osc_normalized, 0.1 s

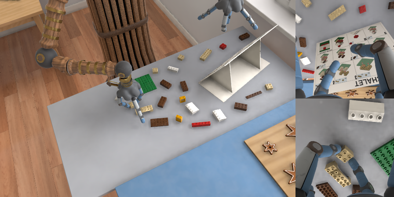R 507 -190 24, 0 0 -100, -3 100 0, 33, tips 0 -26 179, 146 0 158, 0 27 179, -146 0 158. L 475 411 294, 0 0 -100, -66 75 0, 44, tips 0 32 178, 143 0 160, 0 -32 179, -146 0 158. Base. Camera 1342 -357 1197, -56 18 -81, 42 90 -9

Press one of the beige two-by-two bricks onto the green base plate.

[0.000, 0.000, 0.000, 0.000, 0.000, 0.000, 0.86, 0.000, 0.008, 0.000, 0.000, 0.000, 0.000, 0.000, -0.007, 0.000, 0.000, 0.000, 0.000, 0.000, 0.000, 0.000, 0.000, 0.000, 0.000, 0.55, 0.000, 0.000, 0.000, 0.000, 0.000, 0.000, 0.000, 0.000, 0.000, 0.000, 0.000, 0.000, 0.000, 0.000, 0.000]
